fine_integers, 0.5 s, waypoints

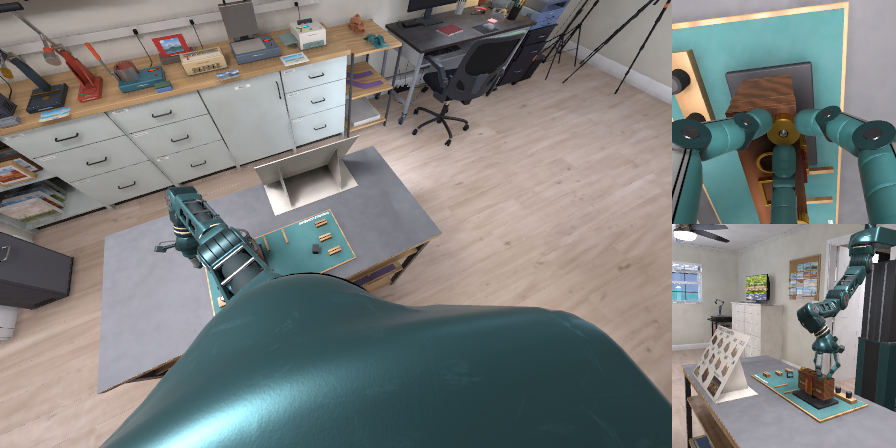R 511 272 139, 0 0 -100, 85 -53 0, 21, tips 0 -19 152, 16 9 152, -17 10 153. Base. Camera 92 -23 858, 46 -18 -87, -35 -94 0
51063,27188,13853,27464,15223,14,2138,0,-1903,15238,1579,912,15208,-1707,986,15260,0,0,0

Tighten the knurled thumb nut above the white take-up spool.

51132,27136,13814,31362,922,-49,500,0,-1220,14887,736,408,14756,-688,396,14712,0,2,0
